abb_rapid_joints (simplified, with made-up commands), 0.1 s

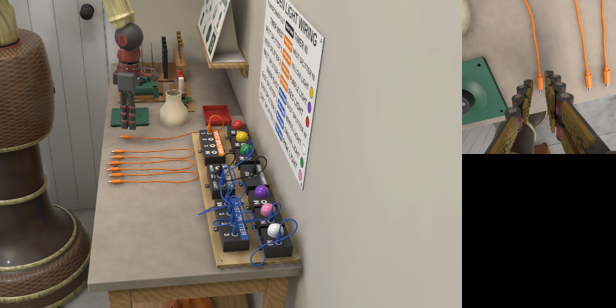R joints 44 41 7 110 -2 25 163, 410 -368 64, -4 2 -100, -41 -91 0, 19. Torso joints 293. Base. Camera 179 -1851 831, 31 80 -51, 94 -34 5
MoveAbsJ [43.7,41.2,6.9,109.7,-2.1,24.5,162.6], v10, fine, tool0;
g_MoveTo 18.7;
Set_torso [292.8];
Set_base [0.0,0.0,0.0];

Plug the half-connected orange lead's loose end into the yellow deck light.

MoveAbsJ [43.6,42.0,7.2,109.2,-2.2,23.9,162.7], v40, fine, tool0;
Set_base [0.0,0.2,0.0];
